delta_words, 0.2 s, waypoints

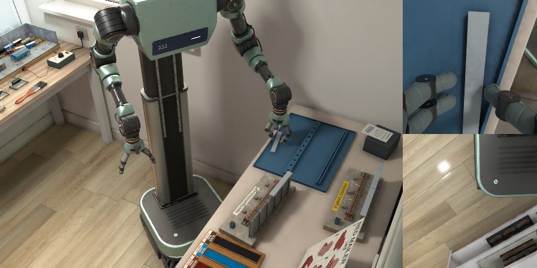R -337 1370 1448, 0 100 0, 89 0 47, 126, tips 0 -75 146, 12 74 147, -12 74 147. L 290 1324 1549, 1 100 -1, -94 1 35, 26, tips 0 23 146, 12 -21 147, -12 -21 147. Base. Camera 2139, -3 64 77, 100 4 0

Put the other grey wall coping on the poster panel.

R near 1 tipaway 0 L right 1 down 6 away 1 cw 1 close 1t500499500i500500500m500500500 B500499500
